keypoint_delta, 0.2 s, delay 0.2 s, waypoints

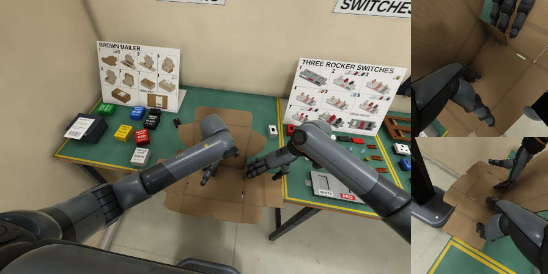R 262 634 309, 23 95 -22, -95 26 15, 76, tips 21 57 116, 34 145 93, 6 152 102, -22 144 97. L 9 641 317, -31 75 -58, -29 -66 -69, 96, tips 17 10 122, 29 -101 125, 6 -104 125, -18 -104 121. Base. Head 10 52. Camera 1515, 0 79 62, 100 0 0

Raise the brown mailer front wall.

R477506507494502498502499498t500500500i500502496m500502498r500500500 L499508499497491495498502498t500499500i501492497m500498500r500500500 B500500500
